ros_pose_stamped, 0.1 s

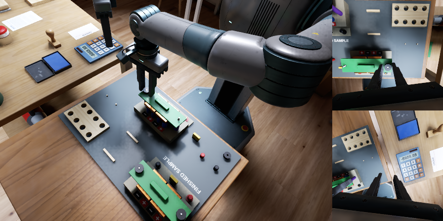R 524 -318 196, 0 0 -100, -42 -91 0, 42. L 525 -95 115, 0 0 -100, 19 -98 0, 33. Camera 825 264 662, -44 -37 -82, -73 68 8
right_pose: {position: {x: 0.5237, y: -0.3182, z: 0.1959}, orientation: {x: -0.976, y: 0.217, z: 0.002, w: 0.002}}
right_gripper: {position: 0.0420}
left_pose: {position: {x: 0.5249, y: -0.0955, z: 0.1151}, orientation: {x: 0.995, y: 0.096, z: -0.002, w: 0.000}}
left_gripper: {position: 0.0327}

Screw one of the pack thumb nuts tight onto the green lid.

right_pose: {position: {x: 0.5236, y: -0.3183, z: 0.1960}, orientation: {x: -0.976, y: 0.217, z: 0.002, w: 0.002}}
left_pose: {position: {x: 0.5248, y: -0.0954, z: 0.1152}, orientation: {x: 0.906, y: 0.423, z: -0.002, w: 0.000}}
